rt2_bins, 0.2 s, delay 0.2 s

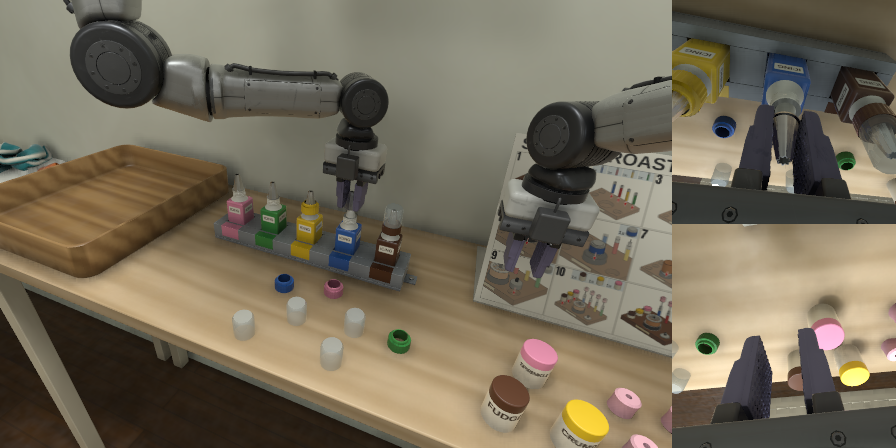R 109 -329 150, 0 0 -100, 0 -100 0, 24. L 203 -54 138, 0 0 -100, -4 -100 0, 18. Base. Camera -349 -199 422, 82 25 -51, 33 -94 6

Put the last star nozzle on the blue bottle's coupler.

0 128 128 128 128 128 128 191 128 128 125 128 128 128 216 128 128 128
